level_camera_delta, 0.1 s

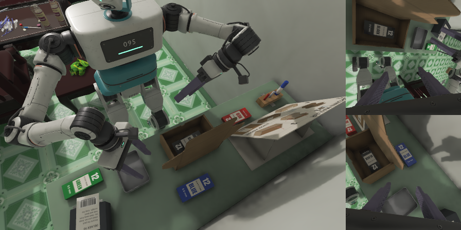R -72 609 172, 41 91 -10, -24 0 -97, 72. L 69 520 402, -58 80 -13, -53 -49 -70, 86. Base. Camera 792, 4 86 52, 100 -5 0

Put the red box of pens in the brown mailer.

R500500500 L545535504519473488500 B500500500
